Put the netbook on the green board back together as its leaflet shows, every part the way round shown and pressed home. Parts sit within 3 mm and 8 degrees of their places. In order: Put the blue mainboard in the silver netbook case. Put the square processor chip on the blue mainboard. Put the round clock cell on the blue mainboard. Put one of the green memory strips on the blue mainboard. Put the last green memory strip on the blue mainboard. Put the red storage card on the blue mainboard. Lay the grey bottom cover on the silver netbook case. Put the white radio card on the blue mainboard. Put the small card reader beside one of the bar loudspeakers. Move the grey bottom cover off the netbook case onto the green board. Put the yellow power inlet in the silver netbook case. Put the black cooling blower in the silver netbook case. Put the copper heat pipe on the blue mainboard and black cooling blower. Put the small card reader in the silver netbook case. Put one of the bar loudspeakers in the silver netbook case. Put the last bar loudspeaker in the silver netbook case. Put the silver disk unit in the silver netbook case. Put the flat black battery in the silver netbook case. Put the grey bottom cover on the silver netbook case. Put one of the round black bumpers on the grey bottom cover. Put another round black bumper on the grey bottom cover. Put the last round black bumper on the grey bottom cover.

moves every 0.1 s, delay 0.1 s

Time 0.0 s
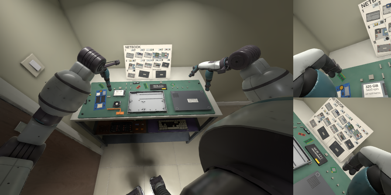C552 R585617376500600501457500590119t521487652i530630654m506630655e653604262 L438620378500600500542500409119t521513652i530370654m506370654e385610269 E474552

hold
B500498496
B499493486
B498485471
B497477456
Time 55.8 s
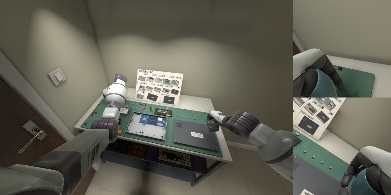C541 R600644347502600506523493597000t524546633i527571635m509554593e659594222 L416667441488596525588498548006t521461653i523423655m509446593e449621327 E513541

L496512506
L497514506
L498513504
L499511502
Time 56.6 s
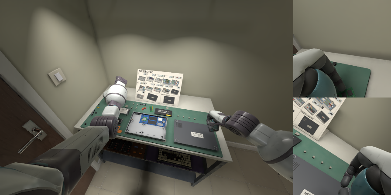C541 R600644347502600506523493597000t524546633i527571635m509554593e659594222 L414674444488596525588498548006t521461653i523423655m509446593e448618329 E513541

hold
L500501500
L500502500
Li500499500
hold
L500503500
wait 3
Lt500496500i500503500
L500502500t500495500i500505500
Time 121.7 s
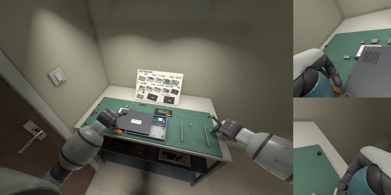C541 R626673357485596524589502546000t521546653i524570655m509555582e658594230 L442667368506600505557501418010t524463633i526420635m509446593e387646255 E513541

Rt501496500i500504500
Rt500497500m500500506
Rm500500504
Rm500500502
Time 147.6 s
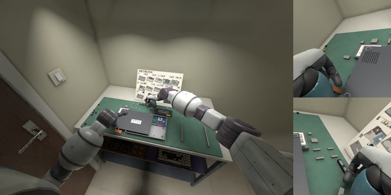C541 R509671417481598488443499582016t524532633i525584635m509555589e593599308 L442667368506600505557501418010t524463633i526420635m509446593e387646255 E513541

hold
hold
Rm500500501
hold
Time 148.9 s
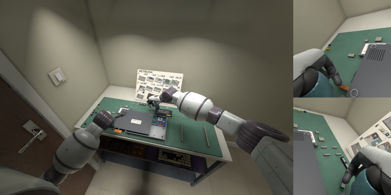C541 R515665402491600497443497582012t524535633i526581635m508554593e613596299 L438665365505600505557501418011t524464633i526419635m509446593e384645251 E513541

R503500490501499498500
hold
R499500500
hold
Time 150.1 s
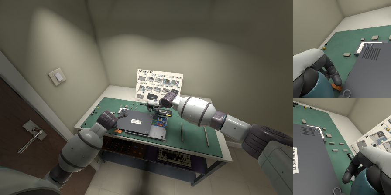C541 R513670395493600497443498582012t524535634i526581635m508554593e613599297 L442671367505600505557501418011t524464633i526419635m509446593e387646253 E513541

R499509499 L502509501500501500500
R500507500 L500507500
R500506500 L500506500
hold
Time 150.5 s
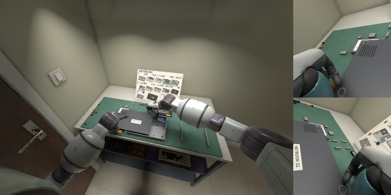C541 R513673395493600497443498582012t524536633i526581635m508554593e612601296 L442673368505600505556501417011t524464633i526419635m509446593e388647252 E513541

hold
Rt500502500i500498500 Lt500498500i500502500
Rt499505500i500495500 Lt500495500i500505500
hold
Rt500503500i501495500 Li500504500
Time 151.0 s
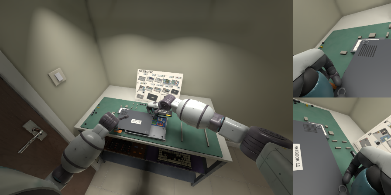C541 R513673395493600497443498582006t524540633i526578635m508554593e612601296 L442674368505600505556501417006t524460633i526422635m509446593e388647252 E513541

R500501500i500495500 Li500504501
Rt500501500i500495500 Li500504501
Rt500502500i500501500 Lt500498500i500504500
Rt500500499i500498499 Lt500501500i500501500
Rt501504498i501495498m500500497 Lt501497498i501503498m500500499
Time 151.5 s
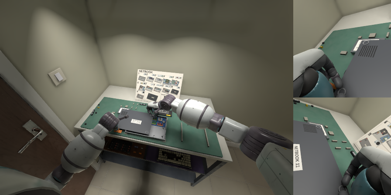C541 R513673395493600497443498582003t524541633i527575635m508554593e612601296 L442673368505600505556501417003t524460633i527426635m509446593e388647252 E513541

Rt501507497i502491496m500499496 Lt501493497i501507497m500500496
Rt501509496i502490496m500500496 Lt501490496i502510496
Rt501510496m500500496 Lm500500496
Rm500500496 Lt501489496i502510495m500500496
Ri502490495m500500496 Lm500500496
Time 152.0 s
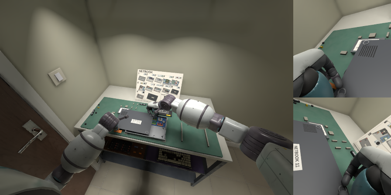C541 R513673395493600497443498582003t524540633i527574635m509554587e612601296 L442673368505600505556501417003t524460633i527426635m509446588e388647252 E513541

R500500500m500500496 L500500500m500500496
R500497500 L500498500
R502492499m500500496 L501493500m500500496e498498504
R504486499 L504486499e499498507
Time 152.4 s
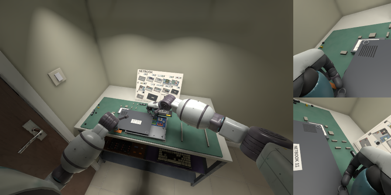C541 R513672395493600497443498582003t525541633i528574635m509554582e613600296 L442673367505600505556501417003t524459633i527426635m509446583e388647252 E513541

R512485497 L512484497t501491496m500499497e505501509
R523489494m500502498 L524488494t501494497i501507497m500499498e514506509
R534492491 L534491491t501495498i501506498m500499498e521510510
R541493490e530488482 L541492490e526511511
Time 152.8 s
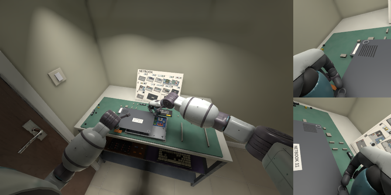C541 R519667393493600498443498582004t525541633i528574635m509555579e620597293 L449668366505600505556501417004t524460633i527426636m509445579e392648256 E513541

R544495489e531488480 L544495489i501505498e529512511
R545495490e529488479 L545495489i501505497e531511512
R544497489 L545498488e532511511
R544498489 L545498489e533510510
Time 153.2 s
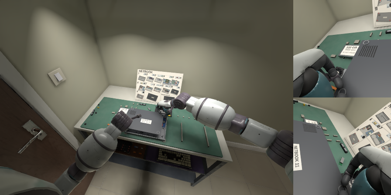C541 R537665389493600498443498582004t525541633i528574635m509556578e632593284 L466665361505600505556501417004t524460634i527426636m509444578e404653260 E513541

R545498489 L545498489500499500500e533510510
R545498489 L545498489e534509509
R544500489 L545500489e534508508
R544499490 L544499489e535507507
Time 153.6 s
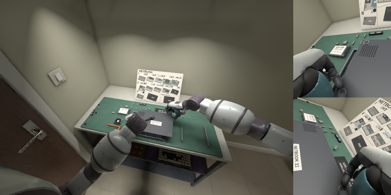C541 R555664384493600498443498582004t525541633i528574635m509556578e642589274 L484664357505600505557502418004t524460634i527426636m509444578e418657263 E513541

R544499489 L545499489e535506507
R545501489499499500500 L545501489t501494497e535505506
R545500489 L545500489t501495498e535504505
R544501489 L545500489e536503504
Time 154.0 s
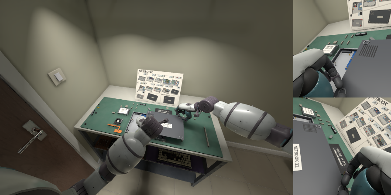C541 R573663380493600498443498582004t525541633i528574635m509556578e649585264 L502664352505600505557502418004t524460634i527426636m509444578e432659266 E513541

R544502489 L544502489e535503503
R544502489 L544502489e535502503
R544503489 L545502489t501494497e535501503
R544503489 L545503489t500495498e535500501
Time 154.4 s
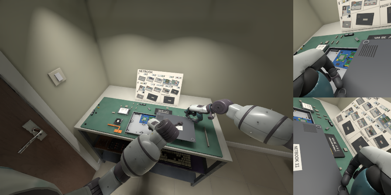C541 R591664375493600497442498582004t525541633i528574635m509556578e655582255 L520665348505600505557502418004t524460634i527426636m509444578e447660267 E513541

R544503489 L545504488500500499500t501494497e535499500
R544504489 L545504489t501493497i501506497e535498499
R542506489 L543505489t501492496i501507496e534497499
R540507490 L540506490t501491496i501508496e530496500
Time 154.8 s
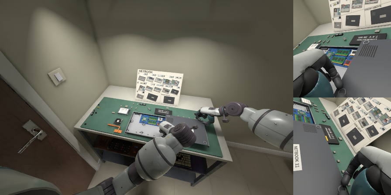C541 R609666370493600497442498582004t524541633i528574635m509556578e659581247 L538666343505600505557501418004t524460634i527426636m509444578e461659267 E513541

R533509492 L534509491t501490495i501509495e521495505
R526512494 L526511494t502489495i502510495e511495510
R515512497 L516512497e504497509
R506511499 L507511499e500499503
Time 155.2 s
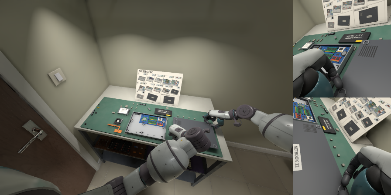C541 R622670367493600497442498582004t524541633i528574635m509556578e659582244 L551670340505600506557502418004t524460633i527426636m509444578e466657270 E513541

R501507500 L501507500t501491496i501509496e499501499
R499503499 Lt501494497i501506497e499500499
R499501499 L500501499t501495498i501505498
hold
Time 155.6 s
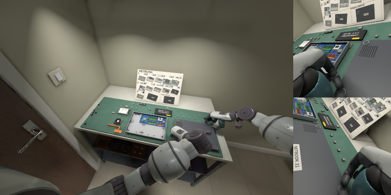C541 R623672367493600497442499582004t524541633i528574635m509556578e659582244 L552673339505600505557501418004t524460634i527426636m509444578e466657269 E513541

Lt501494497i501506497
Lt501495498i501505498
R499501500 L500501500t501494497i501506497
R499502500 L500502500t501493497
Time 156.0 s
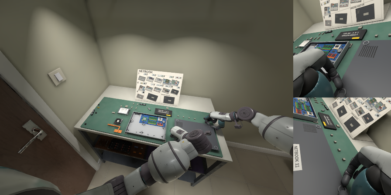C541 R623672367493600497443499582004t524541633i528574635m509556578e659583244 L552673339505600505557501418004t524460634i527426636m509444578e466657269 E513541

R499504500 L500504500t501492496i501508496
R500504500 L500504500t502491496
R500504500 L500504500t502490495i502510495
R500504500 L500503500t502489495
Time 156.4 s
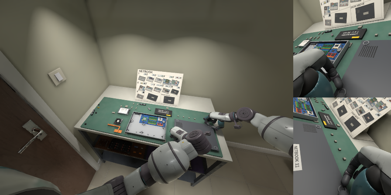C541 R623674367493600497442499582004t524541633i528574635m509556578e659583244 L552674339505600505557501418004t524460634i527426636m509444578e465658269 E513541

L500503500t501492496i501507496
R500502500 Lt501495498i501505498
L500502500
Lt501494497i501506497
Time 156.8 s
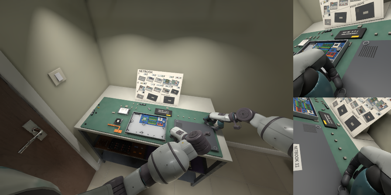C541 R623674367493600497443498582004t524541633i528574635m509556578e658584245 L552675339506600505557501418004t524460633i527426636m509444578e465658269 E513541

Lt501493497i501507497
Lt501492496i501508496
Lt501491496
Rt501505498i500495498 Lt501495498i501504498
R500501500t500500501i500499500 L500501500t500500501i500501500
Rt500499500i500501500 Lt500501500i500499500
hold
Rt500498500i500502500 L500500501t500502500i500498500
R500499500i500502500 L500499501t500503500
R501497500t501495500i500505500 L500496500t500506500i499495500
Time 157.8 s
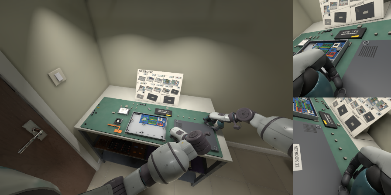C541 R622674367493600497442499582006t524539633i527575635m509556578e658584244 L552675339505600505557501418006t524461633i527425636m509444578e465658269 E513541

R501493500t501495500i500505500 L500493500t500504500i499495500m500501504
R500487500t500498500i499503500m500499506 L501488500t500501500m500501507
R500482500m500498509 L501483500i500499500m500500507e510499499
R500484500i499500500m500498509 L500483500t500499500m500500508e512500494
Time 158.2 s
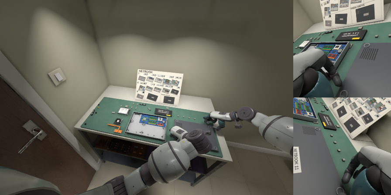C541 R623670367493600497443498582011t525536633i527580635m509555584e660582243 L552670339506600505557501418011t524464633i526420636m509445585e467657269 E513541

Rm500500507 Lm500500507
Rt500501500m500500505 Lm500500505
R500500500 L500501500m500500503
Rm500500502
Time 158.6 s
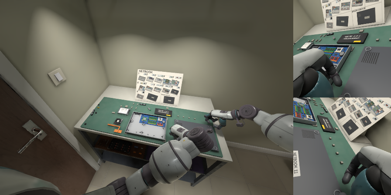C541 R622668367493600497442499582010t524536633i526580635m509554592e660581243 L552668339505600505557501418011t524464633i526420636m509446592e469658267 E513541

hold
hold
L499494500e506500495
L496488502e508500492
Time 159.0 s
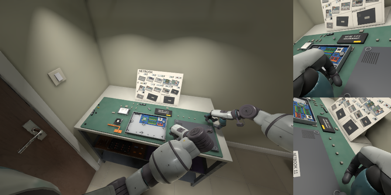C541 R623667367493600497442499582010t524537633i526580635m509554593e660581243 L552667339505600505557501418011t524464633i526420636m509446593e469658267 E513541

L486486507500503501500e493500502
L473490513500506501500e473501513
R499501500 L459495520500509502500e457502516
L450498524500511502500e449502513
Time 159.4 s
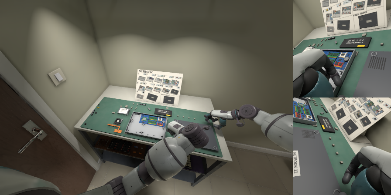C541 R622668367493600497442499582010t524537633i526580635m509554593e660581243 L542663344504600505551502414011t524464633i526420636m509446593e461658270 E513541

L446500527500512502500e444500511
L446501526500512502500e441498508
L446502526501512502500e443496504
L446502526501512501500e446496497
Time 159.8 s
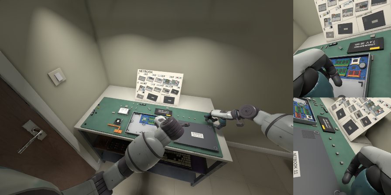C541 R622667367493600497442498582010t524537633i526580635m509554593e660581243 L521663355502600505535504407011t524464633i526420636m509446593e438657273 E513541

L445504526501512501500
L445503526501512501500
L445503527501512502500
L446504527501512502500e441481501
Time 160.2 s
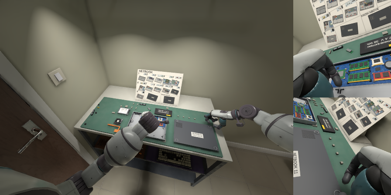C541 R622667367493600497442498582010t524537633i526580635m509554593e660581243 L498665366501600506519505402011t524464633i526420636m509446593e416654273 E513541

L446505526501512501500e440478500
L445505526502512501500e441475498
L445505526502512501500e444474496
L445504526502512501500e446471496
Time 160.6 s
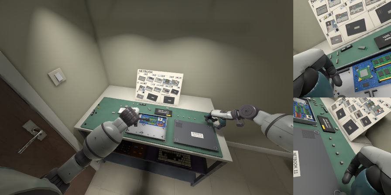C541 R622668367493600497442499582010t524537633i526580635m509554593e660581243 L476666377499600508501508400011t524464633i526420636m509446593e393644273 E513541

L446505525501512501500e450469496
L448506525501512501500e454468497
L455504522501510500500e462471498
L462505518501508500500
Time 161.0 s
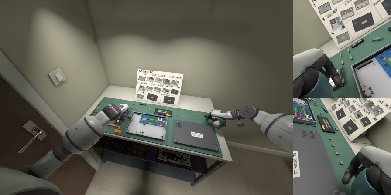C541 R623668367493600497443499582010t524537633i526580635m509554593e660581243 L456668387499600509485509402011t524464633i526420636m509446593e374631273 E513541

L472504513501506500500
L481502509501504500500
L490501505
hold
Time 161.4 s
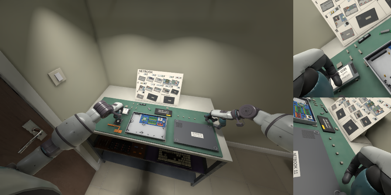C541 R623667367493600497442499582010t524537633i526580635m509554593e660581243 L447669391499599510479510403011t524464633i526420636m509446593e368626272 E513541

hold
hold
Le503505497
Le512515492
Le521524487
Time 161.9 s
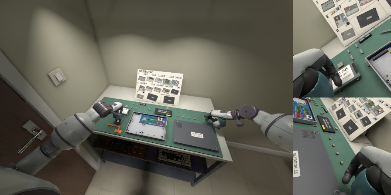C541 R622668367493600497442499582010t524537633i526580635m509554593e660581243 L447669391499599510479510403011t524464633i526420636m509446593e370628271 E513541

Le526528486
Le529528487
Le531527487
Le532526488
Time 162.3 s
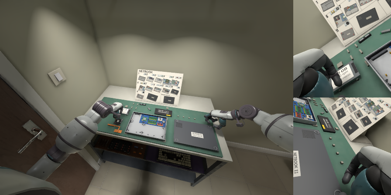C541 R622668367493600497442499582010t524537633i526580635m509554593e660581243 L447669391500599510479510403011t524464633i526420636m509446593e381639265 E513541

Le534525489
Le535524490
Le537522491
Le538520492
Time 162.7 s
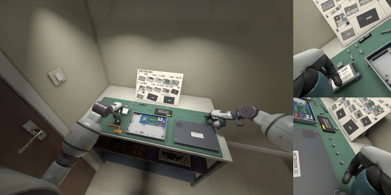C541 R623667367493600497443498582010t524537633i526580635m509554593e660581243 L447669391500599511479510403011t524464633i526420636m509446593e395649261 E513541

Le540519492
Le540518494
L500500500e541516495
Le542515496
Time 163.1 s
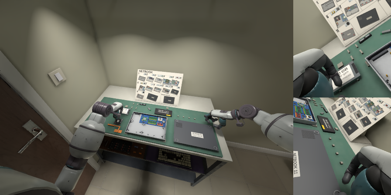C541 R622668367493600497442499582010t524537633i526580635m509554593e660581243 L447669391500599510479510403011t524464633i526420636m509446593e411656258 E513541

Le543512498
Le543510499
Le538507500
hold
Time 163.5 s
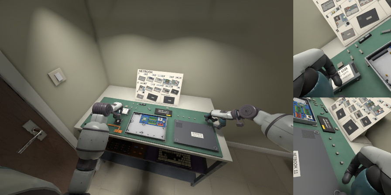C541 R622667367493600497442499582010t524537633i526580635m509554593e660581243 L447669391500599511479510403011t524464633i526420636m509446593e428660257 E513541

Le509502500
hold
hold
hold
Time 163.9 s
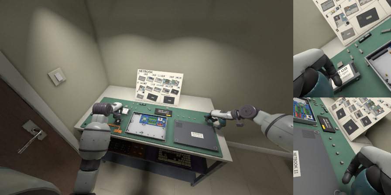C541 R622667367493600497442499582010t524537633i526580635m509554593e660581243 L447669391499599510479510403011t524464633i526420636m509446593e430661257 E513541

hold
L494500503500501500500t500497500i500503500e483496502
L487499506t500498500i500503499e469493505
L477498511t501494498i501507497m500500497e468491509
